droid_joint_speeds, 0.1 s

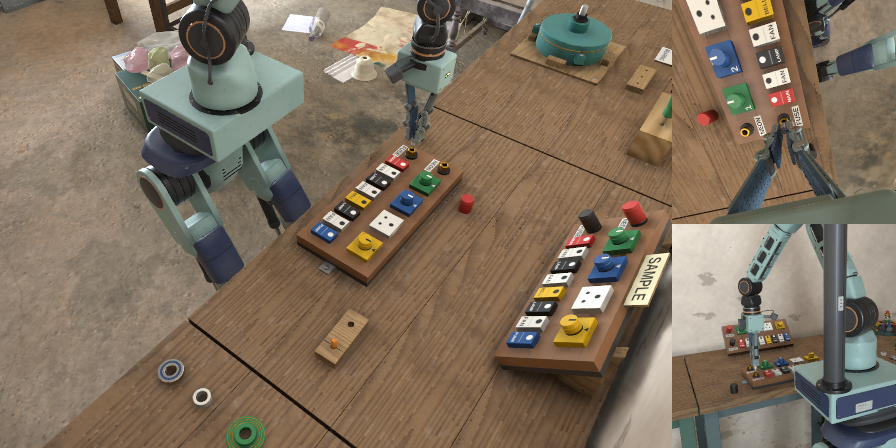R joints -28 19 5 123 -3 38 -56, 364 210 97, 0 0 -100, -100 -1 0, 9. Torso joints 346. Base. Camera 770 -602 777, -41 54 -74, 79 61 2

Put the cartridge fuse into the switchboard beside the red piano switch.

[0.00, 0.05, 0.00, 0.03, -0.01, -0.07, 0.01, 0.95, 0.000, 0.000, 0.000, 0.00]
